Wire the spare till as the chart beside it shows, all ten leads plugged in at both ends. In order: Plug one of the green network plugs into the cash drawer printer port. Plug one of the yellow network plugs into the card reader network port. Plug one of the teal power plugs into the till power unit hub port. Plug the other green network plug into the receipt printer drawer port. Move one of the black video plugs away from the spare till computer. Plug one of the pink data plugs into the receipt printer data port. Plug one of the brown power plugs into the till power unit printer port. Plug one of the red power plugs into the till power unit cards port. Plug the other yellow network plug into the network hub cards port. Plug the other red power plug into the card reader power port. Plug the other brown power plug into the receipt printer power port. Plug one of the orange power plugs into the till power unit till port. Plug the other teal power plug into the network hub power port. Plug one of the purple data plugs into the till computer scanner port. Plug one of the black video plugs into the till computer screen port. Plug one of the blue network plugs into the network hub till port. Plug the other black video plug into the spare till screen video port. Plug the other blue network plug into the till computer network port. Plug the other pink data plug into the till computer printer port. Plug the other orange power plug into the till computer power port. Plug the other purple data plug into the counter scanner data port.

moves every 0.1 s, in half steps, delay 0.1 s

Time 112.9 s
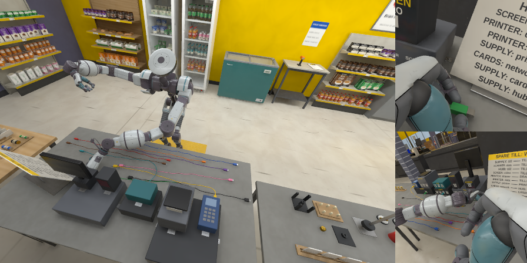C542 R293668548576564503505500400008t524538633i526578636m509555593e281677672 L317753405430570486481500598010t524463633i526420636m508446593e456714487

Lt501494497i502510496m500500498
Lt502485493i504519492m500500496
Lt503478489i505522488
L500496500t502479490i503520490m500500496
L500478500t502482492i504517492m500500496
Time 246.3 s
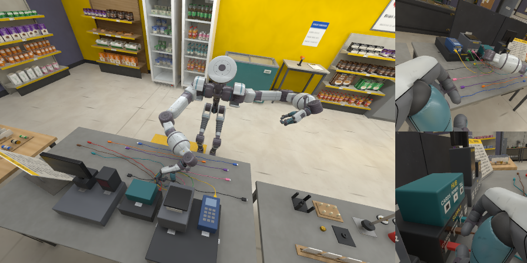C542 R461738374477576439403482513007t524539633i526578635m509554592e449702504 L676667479432565534545501589010t524464633i526420635m509445593e737670589

R512494517499460488500
R510494516497460488500
R509494515496460489500e433496555
R509494513496460489500e438492553
R509494513496460489500
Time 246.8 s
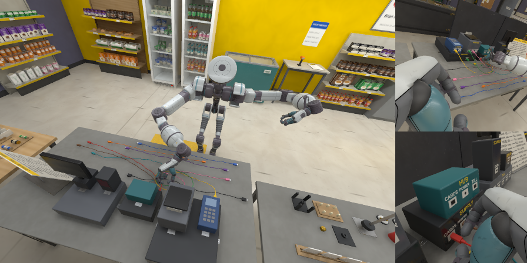C542 R465737377502576435402488483007t524539633i526578635m509554592e436702515 L676667479432565534545501589010t524464633i526420635m509445593e737670589

R511494514497460488500
R509494513499460488500
R509492513498458490500
R510494511496460489500e459488547
R508496510496462489500
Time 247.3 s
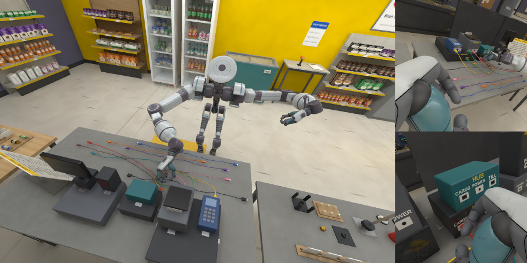C542 R469735380530573439413495451007t524539633i526578635m509554592e424701527 L676667479432565534545501589010t524464633i526420635m509445593e737671589

R508496510498466490500
R506496507497474492500
R505496504499482493500
R501498503500488496500
hold
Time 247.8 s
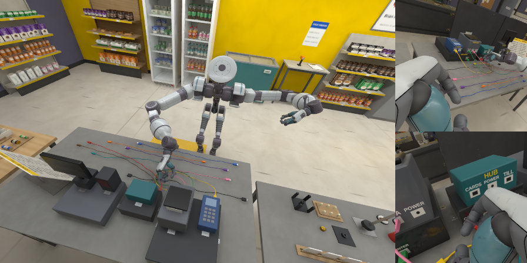C542 R472734383548570447426500433007t524539633i526578635m509554592e418699534 L676667479432565534545501589010t524464633i526420635m509445593e737671589

hold
hold
R505512485t501497500i500502500
R511524472500496500500t500495500i499505500
R519534464500494500500
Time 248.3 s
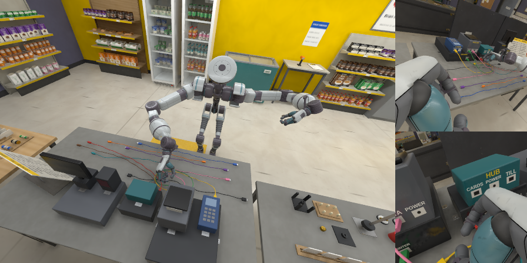C542 R472735381549570448427500432009t524538633i526579635m509554592e418699534 L676667479432565534546501589010t524464633i526420635m509445593e737671589

R520536465500494500500
R522536475500496500500i500501500e522512477
R525534485498496499500e516510483
R523532489498494499500
R521530488500492500500
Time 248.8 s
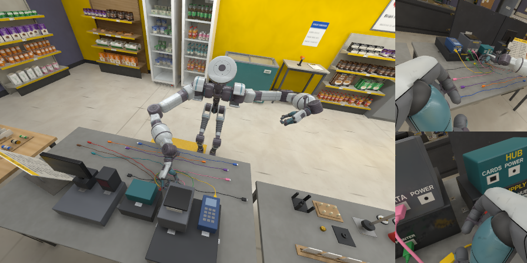C542 R478744375552569450431500428014t524534633i526583635m509554592e424702527 L676667479432565534546501589010t524464633i526420635m509445593e737671589

R516528485500492500500
R513524486500492500500
R509524491
R508518497
R505518503
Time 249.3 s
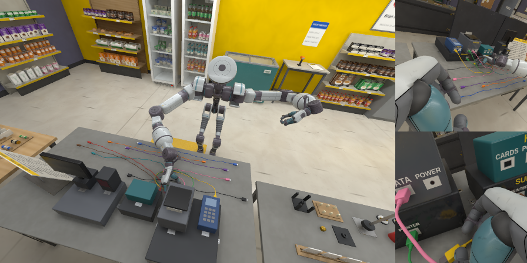C542 R482751372555570454435500424014t524534633i526583635m509554592e427705524 L676667479432565534546500589010t524464633i526420635m509445593e737671589

R504514506
R506510511500502500500
R504504515500506500500
R504500520500506500500
R504500520500506500500
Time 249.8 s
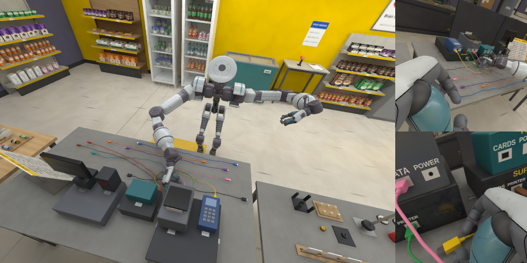C542 R483753374553570452433500426014t524534633i526583635m509554592e427708525 L676667479432565534546501589010t524464633i526420635m509445593e737671589

R502500519500506500500
R503500517500506500500e493502510
Re495498506
R500498504
Rt501499501
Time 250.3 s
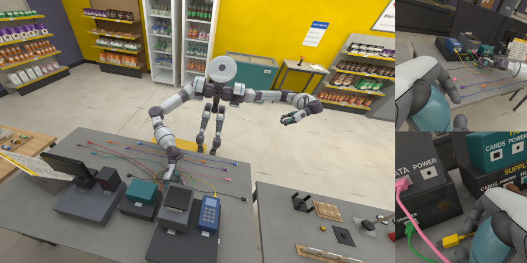C542 R483753378551570450430500429014t524534633i526583635m509554592e426709528 L676667479432565534546501589010t524464633i526420635m509445593e737670589

hold
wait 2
R503500493500498500500t499500500
R507498485500496500500
R510496483500494500500t499500499
R511498485500492500500
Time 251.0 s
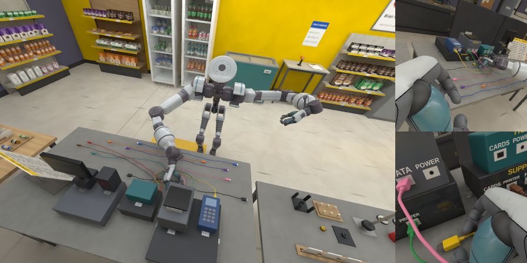C542 R485752376553570451432500427015t524533634i526583635m509554592e427708526 L676667479432565534546501589010t524464633i526420635m509445593e737670589

R514500489500492500500
R513502491498492499500
R512504492498492499500
R509506495500494500500
hold
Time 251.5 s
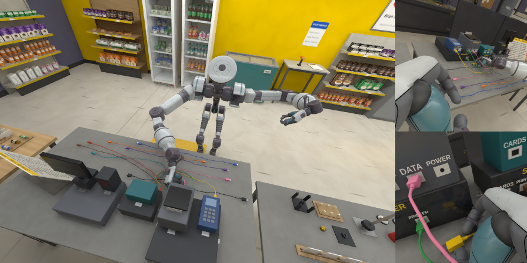C542 R488753374556569455437500422015t524533633i526583635m509554592e428708524 L676667479432565534546501589010t524464633i526420635m509445593e737670589

R500502500500498500500
Rm499500501
Rt500501500
hold
hold
